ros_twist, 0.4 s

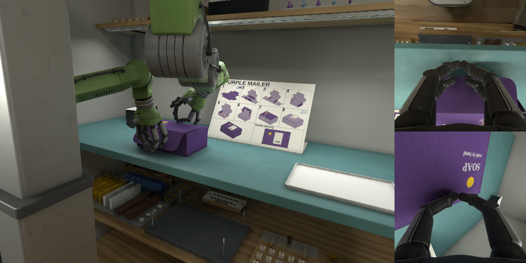R 573 105 109, 7 67 -74, -3 74 67, 0, tips 19 -10 147, 18 4 144, -18 65 147, -18 -66 147. L 358 75 46, 26 -1 -97, 3 100 0, 0, tips 19 7 148, 18 -6 147, -18 -16 146, -18 19 146. Base. Camera -310 -454 320, 85 46 -25, 48 -88 3

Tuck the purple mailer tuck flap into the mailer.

right_twist: {linear: {x: 0.001, y: 0.000, z: -0.001}, angular: {x: 0.00, y: 0.00, z: 0.00}}
right_gripper: {position: 0.000}
right_thumb: {thumb_x: 0.000, thumb_y: 0.000, thumb_z: 0.000}
right_index: {index_x: 0.000, index_y: 0.000, index_z: 0.000}
right_middle: {middle_x: 0.000, middle_y: 0.000, middle_z: 0.000}
right_ring: {ring_x: 0.000, ring_y: 0.000, ring_z: 0.000}
left_twist: {linear: {x: 0.018, y: 0.000, z: -0.047}, angular: {x: 0.00, y: 0.00, z: 0.00}}
left_gripper: {position: 0.000}
left_thumb: {thumb_x: 0.000, thumb_y: 0.000, thumb_z: 0.000}
left_index: {index_x: 0.000, index_y: 0.000, index_z: 0.000}
left_middle: {middle_x: 0.000, middle_y: 0.012, middle_z: -0.002}
left_ring: {ring_x: 0.000, ring_y: -0.012, ring_z: -0.002}
cmd_vel: {linear: {x: 0.000, y: 0.000}, angular: {z: 0.000}}
